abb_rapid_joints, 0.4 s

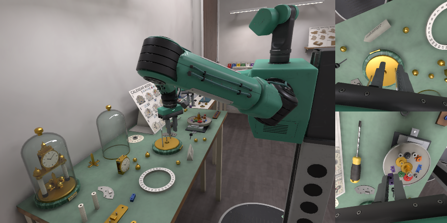R joints 74 47 -65 115 -89 102 -47, 509 -192 989, -5 11 -99, -92 -40 0, 11. L joints 125 40 -127 122 -73 66 40, 473 178 985, -1 -1 -100, 50 87 -1, 25. Torso joints 605. Base. Camera 108 936 1383, 42 -84 -34, -90 -43 -7
T_ROB_R: MoveAbsJ [74.3,46.9,-65.3,115.2,-89.4,101.7,-46.8], vmax, fine, tool0;
T_ROB_R: g_MoveTo 11.4;
T_ROB_L: MoveAbsJ [124.9,40.0,-126.7,122.2,-72.6,66.0,40.1], vmax, fine, tool0;
T_ROB_L: g_MoveTo 25.2;
Set_torso [605.4];
Set_base [0.0,0.0,0.0];

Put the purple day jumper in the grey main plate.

T_ROB_R: MoveAbsJ [69.1,45.5,-68.7,117.0,-95.0,97.0,-46.4], vmax, fine, tool0;
T_ROB_R: g_MoveTo 0.0;
T_ROB_L: MoveAbsJ [121.6,52.6,-124.6,122.5,-78.2,72.9,64.1], vmax, fine, tool0;
Set_base [0.1,0.1,0.0];
